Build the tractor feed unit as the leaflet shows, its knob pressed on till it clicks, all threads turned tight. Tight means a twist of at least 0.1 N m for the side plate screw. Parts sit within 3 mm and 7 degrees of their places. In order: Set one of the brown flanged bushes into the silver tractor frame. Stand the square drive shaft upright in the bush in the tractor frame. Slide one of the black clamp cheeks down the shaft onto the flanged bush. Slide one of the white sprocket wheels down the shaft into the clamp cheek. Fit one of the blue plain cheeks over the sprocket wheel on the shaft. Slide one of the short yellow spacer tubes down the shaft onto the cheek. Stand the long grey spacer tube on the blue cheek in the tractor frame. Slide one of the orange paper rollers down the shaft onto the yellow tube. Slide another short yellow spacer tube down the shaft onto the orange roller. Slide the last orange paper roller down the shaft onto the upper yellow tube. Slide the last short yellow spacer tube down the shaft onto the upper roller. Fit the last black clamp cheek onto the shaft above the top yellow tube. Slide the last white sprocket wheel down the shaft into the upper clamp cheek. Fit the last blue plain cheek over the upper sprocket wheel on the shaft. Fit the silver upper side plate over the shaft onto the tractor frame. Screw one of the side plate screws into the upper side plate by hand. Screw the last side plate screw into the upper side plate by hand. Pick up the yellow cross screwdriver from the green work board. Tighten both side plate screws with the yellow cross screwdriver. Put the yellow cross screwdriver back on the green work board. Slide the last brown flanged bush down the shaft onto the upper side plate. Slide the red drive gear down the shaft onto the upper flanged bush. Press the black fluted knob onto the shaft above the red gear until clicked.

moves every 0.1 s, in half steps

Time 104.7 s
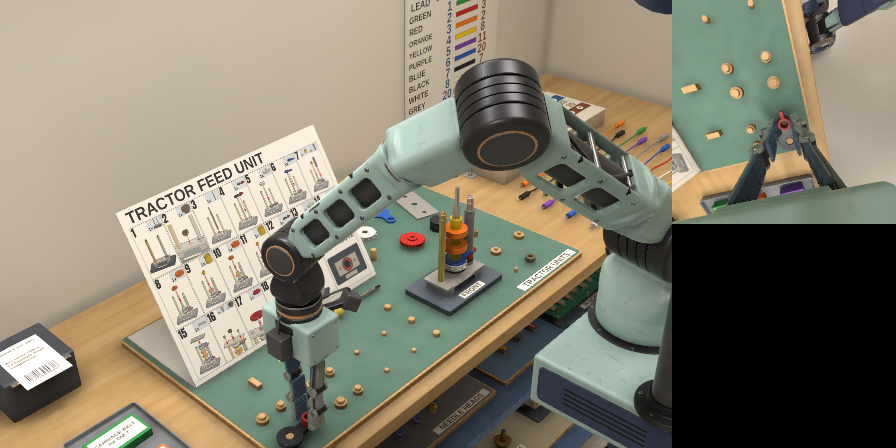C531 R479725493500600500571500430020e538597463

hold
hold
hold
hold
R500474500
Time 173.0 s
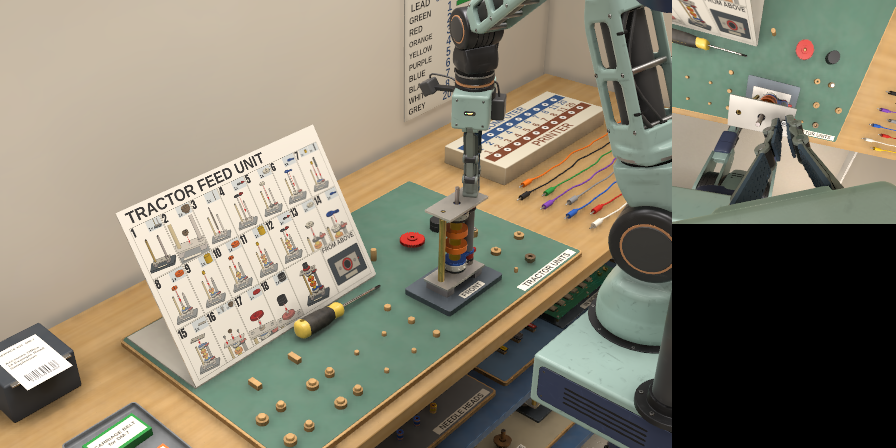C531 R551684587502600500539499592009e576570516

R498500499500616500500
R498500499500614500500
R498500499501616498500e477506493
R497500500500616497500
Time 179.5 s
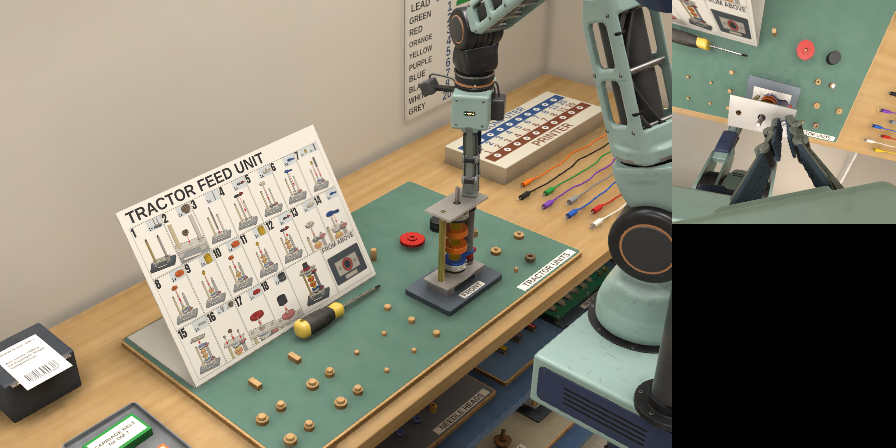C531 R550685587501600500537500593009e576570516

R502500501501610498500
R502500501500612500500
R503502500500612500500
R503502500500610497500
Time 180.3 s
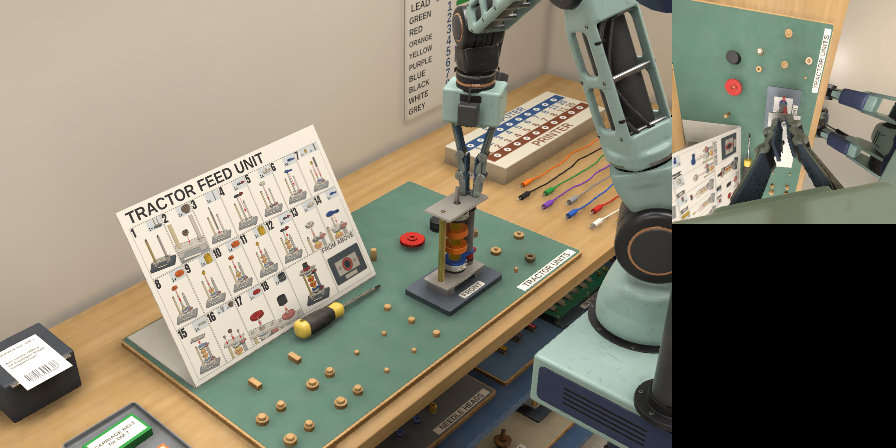C531 R551685587500600499588499453009e568572513

R504502498501612498500
R504502498501610498500e470510485
R503502497498610499500
R501502498498612499500
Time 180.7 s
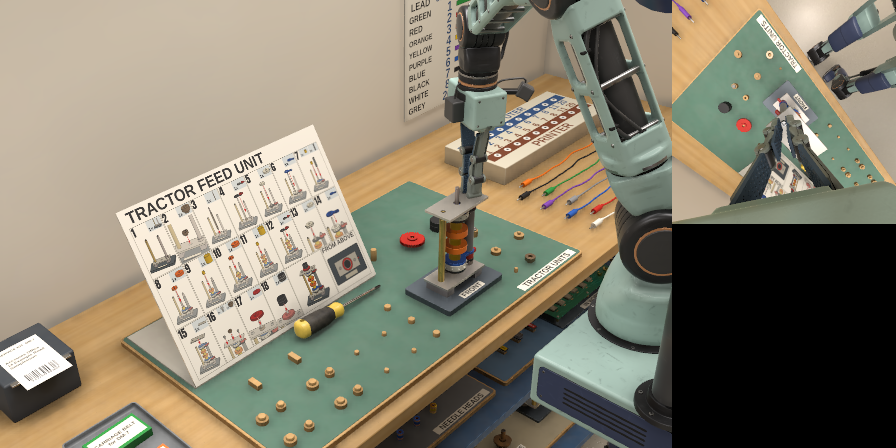C531 R551685587499600499524500403009e563573511

R501502498500612497500
R501502498498610496500e449524483
R501502498498610499500
R501502498500606497500
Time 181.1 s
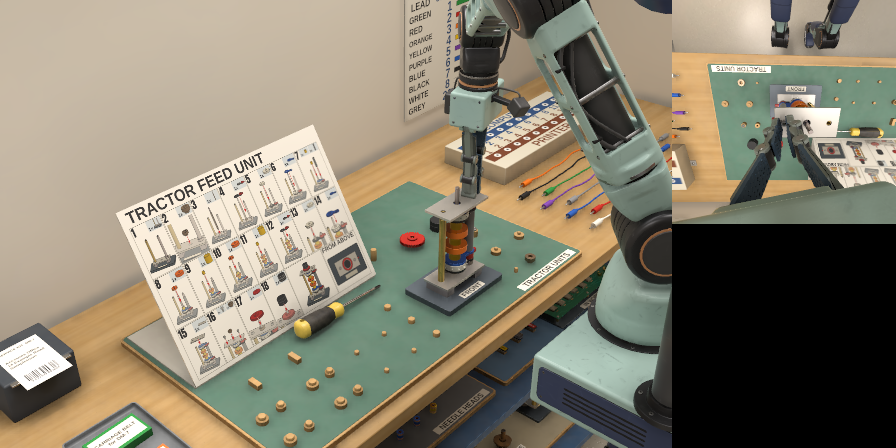C531 R551685587498600500443499418009e553578507

R501502498500596497500
R501502498498584499500
R501502498498578499500
R498502499500568497500
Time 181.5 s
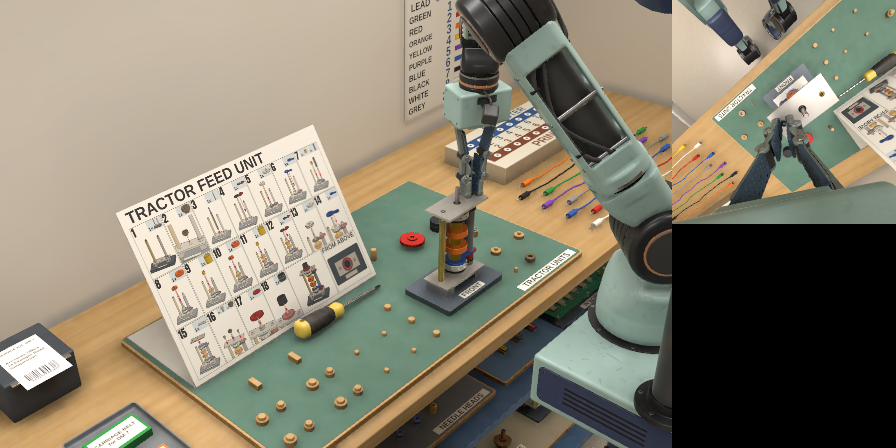C531 R551685586498600500404499471009e544584504

R500502500500540497500
hold
hold
R500502500500500500510
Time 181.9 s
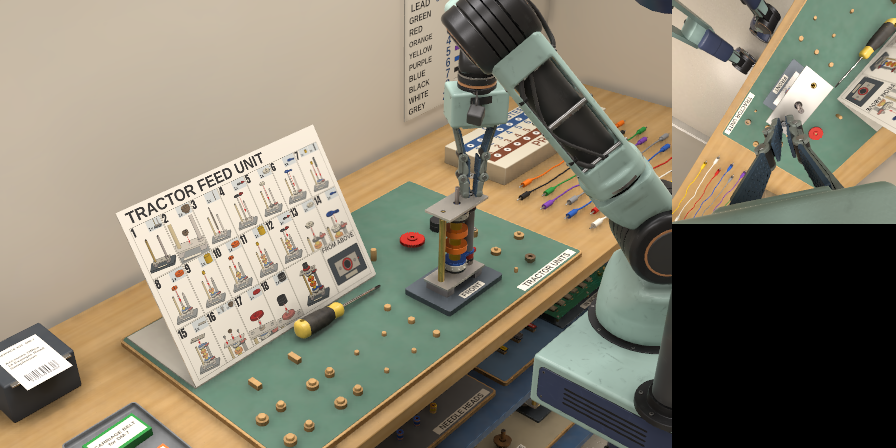C531 R551685586500600500401500488009e541586504

R500502500500500500507
hold
hold
hold
hold
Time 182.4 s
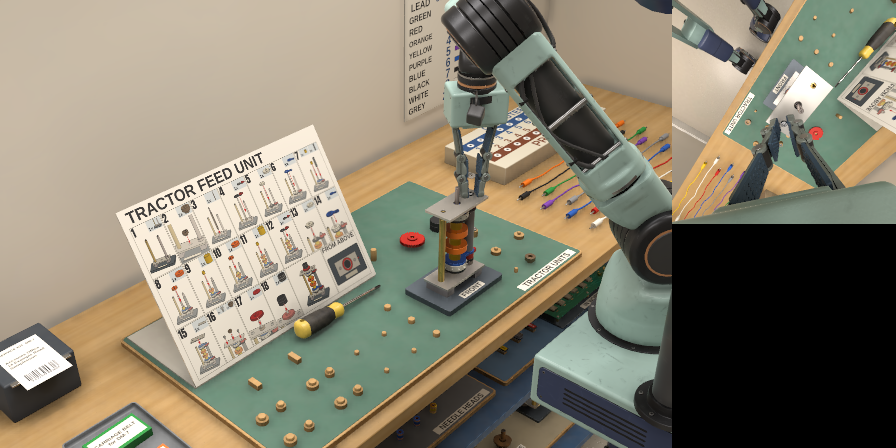C531 R551685586500600501401500489016e541586504

R502488507500486500500
R504474517500470500500
R509482536500448500500
R513504553499430502500e520494559
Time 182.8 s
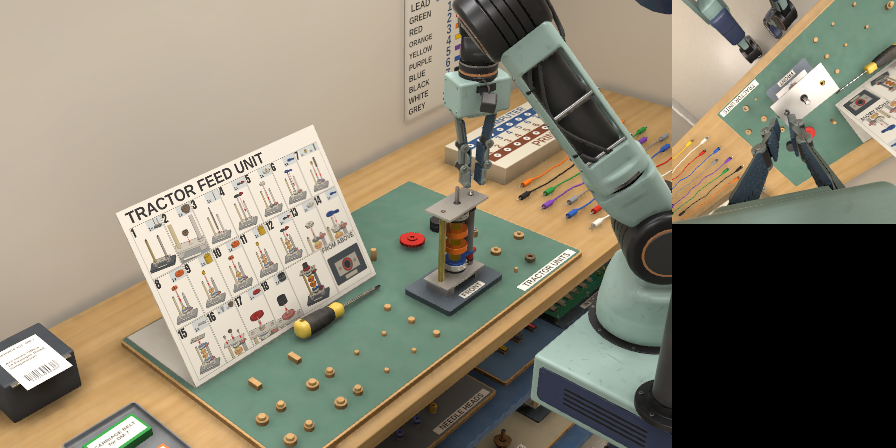C531 R552681592500600500408500460016e544584507

R515522563499414502500e520500572
R515532563502402501500e523502572
R513536556502400501500e524504565
R511538549502400501500e522508561
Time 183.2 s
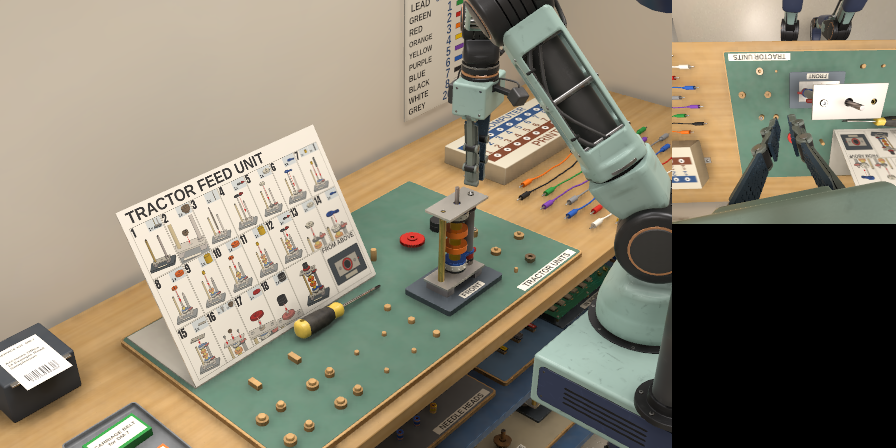C531 R555689605500600499458499409016e548585523

R511542546502398501500e520512557
R509542545503400503500e520514554
R509544542503400503500
R510548538502400501500
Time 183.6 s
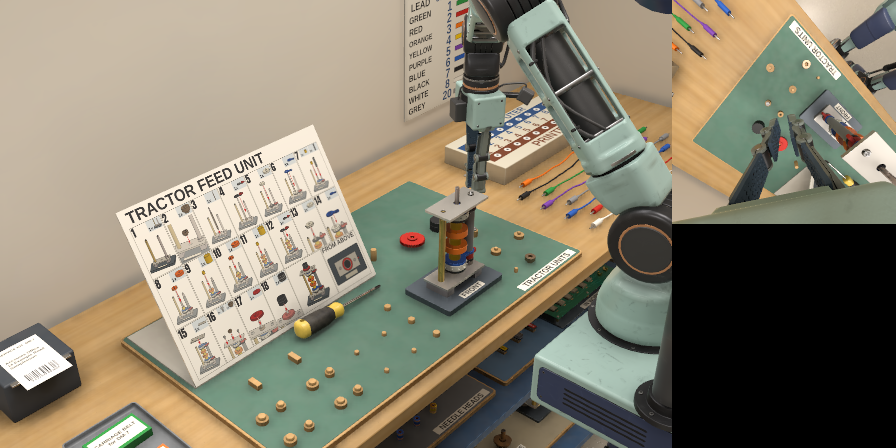C531 R557698614500600499532499405016e553588535

R510554538502398501500
R507560535502398501500
R507566529502400501500
R506570524502406501500
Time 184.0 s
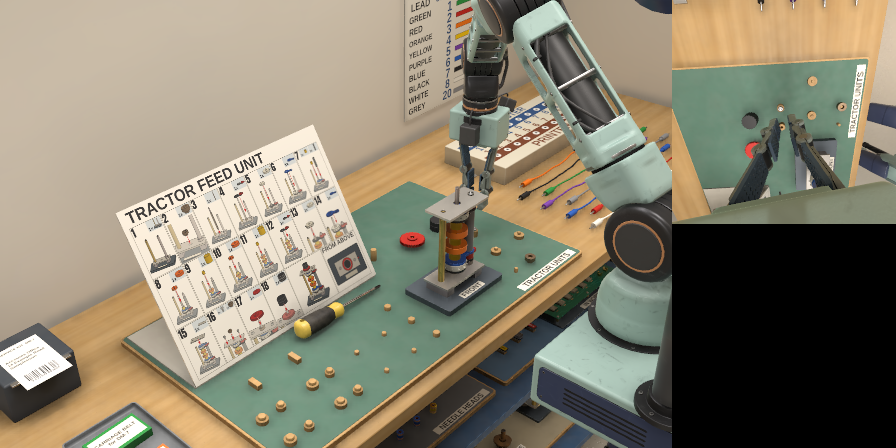C531 R559712621501600499588499453016e557593547

R505562515500424503500
R501548508500446503500
R500526503502472501500
R500508500
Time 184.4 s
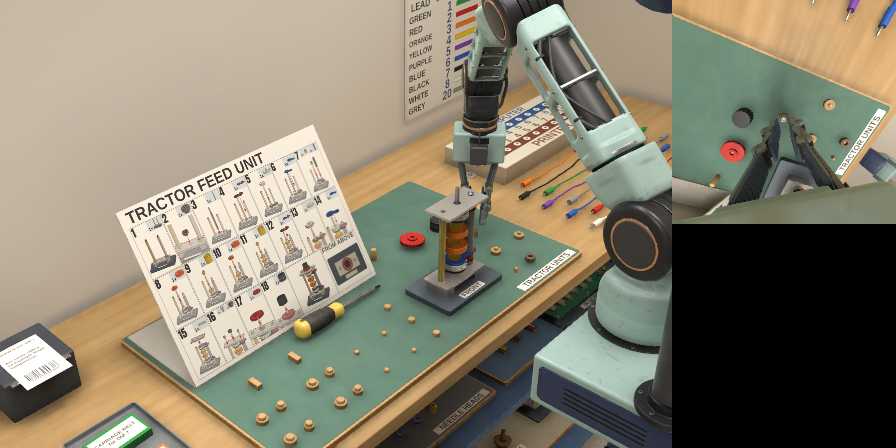C531 R559721623500600499599500485016e560597554

hold
hold
R499512502
R499524502
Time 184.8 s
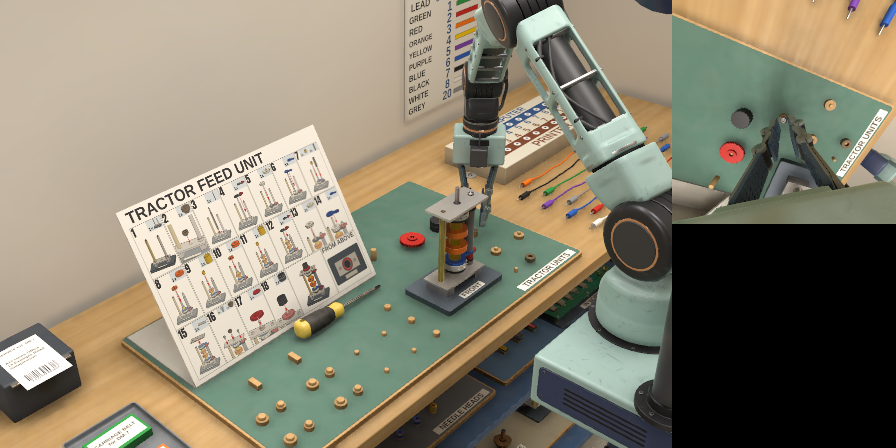C531 R559723623500600500599500485016e560598554

R499524502
R500516500502498501500
R500508500
R500502500500500500500
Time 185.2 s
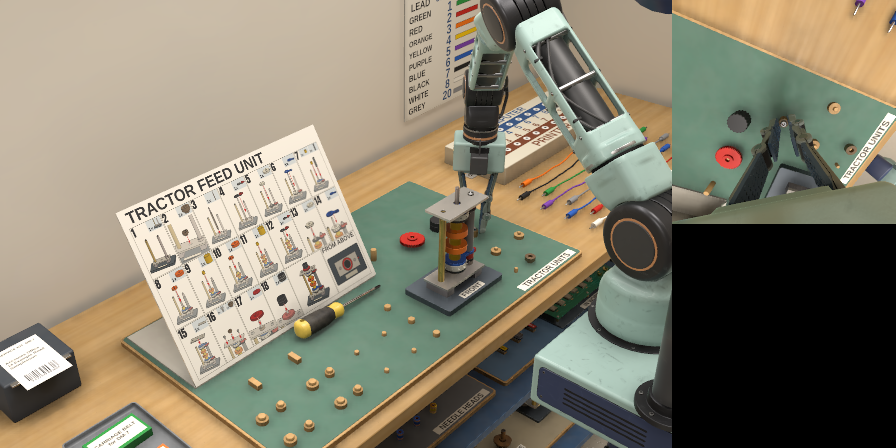C531 R559726623500600500599500486016e560599556

hold
R500500500500500500483
R500500500
hold
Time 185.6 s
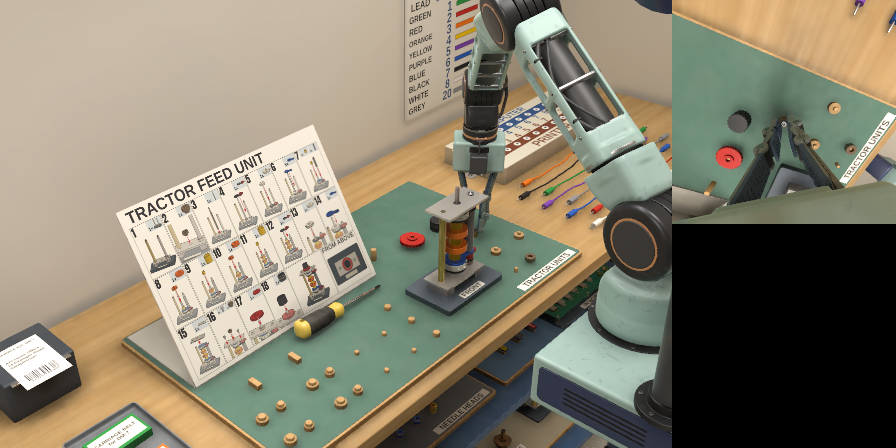C531 R559725623500600500599500485010e560599556

R500502500
hold
hold
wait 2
R498474499500492500500
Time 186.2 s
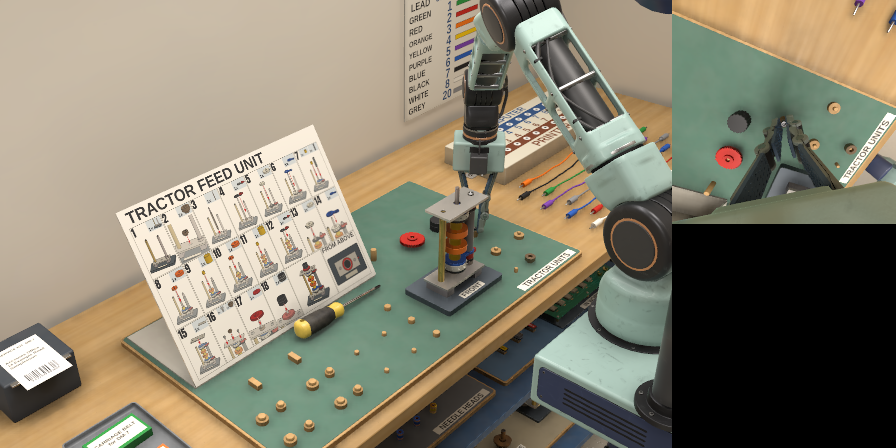C531 R559725623500600500599500486009e560599556

R498444496500478500500
R493418484500446500500
R488408471500416500500e526442451
R484410460500402500500
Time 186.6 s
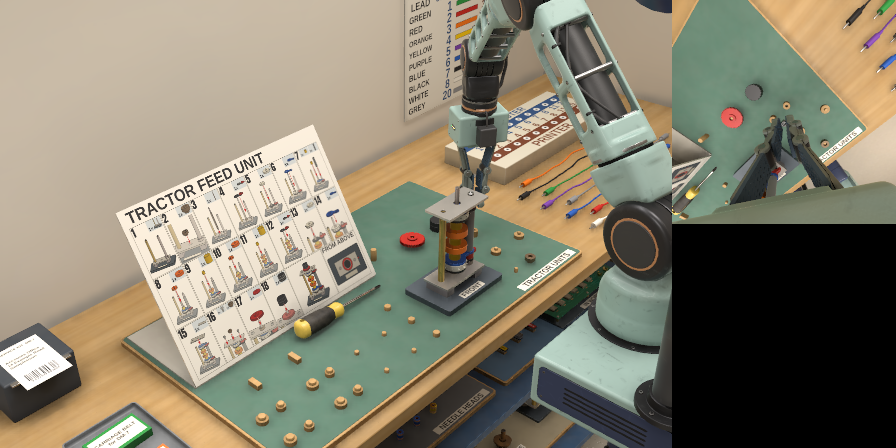C531 R557707619500600501595500532009e564589548

R481418455500398500500
R481430452498396499500
R479438451498396499500
R478442449498396499500
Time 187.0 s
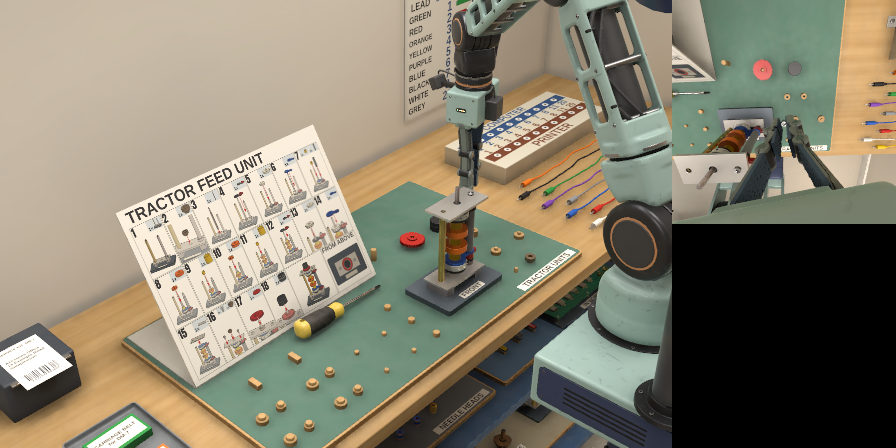C531 R552692608500600501543499590009e573579537

R477444446498394499500
R479450448500396500500
R476452445499394502500
R475454440497396500500
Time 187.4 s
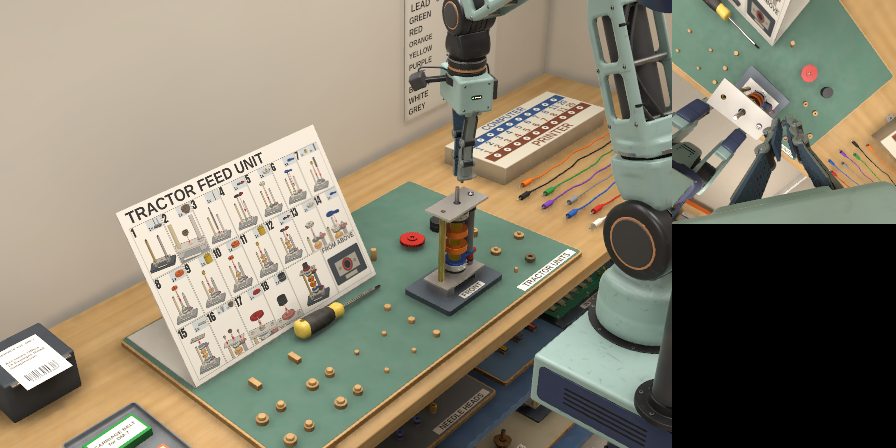C531 R547681596500600501466499594009e580572526

R471456436498394499500
R469462429500396500500
R469470426500400500500
R470490427500410500500
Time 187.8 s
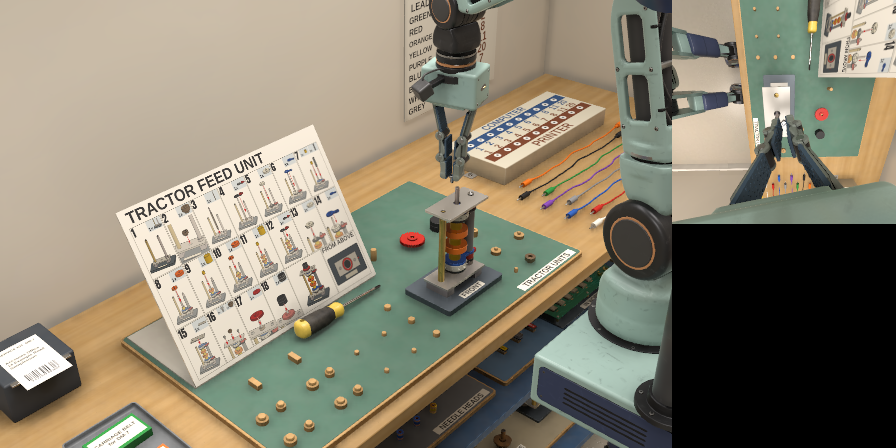C531 R541673580500600502410499543009e586568515

R474514438497426500500
R483534462497444500500
R490540481499458502500
R497526495499478502500
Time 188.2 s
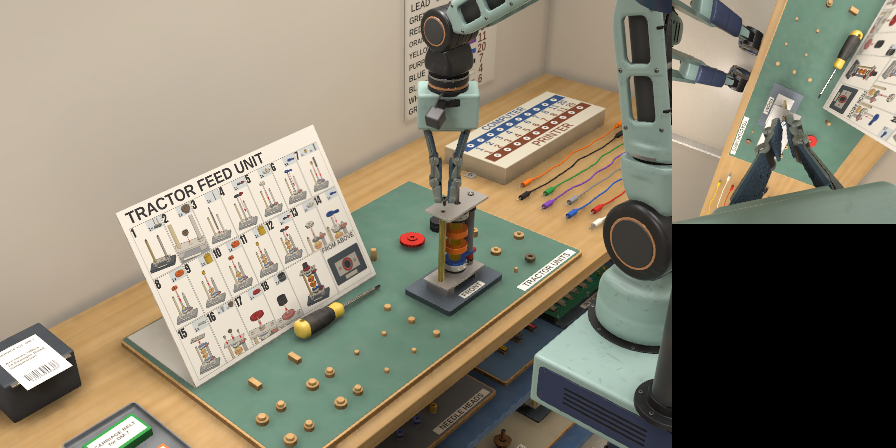C531 R537680573500600501400500506009e586567513

R500510500
hold
hold
R500506500
R497514500
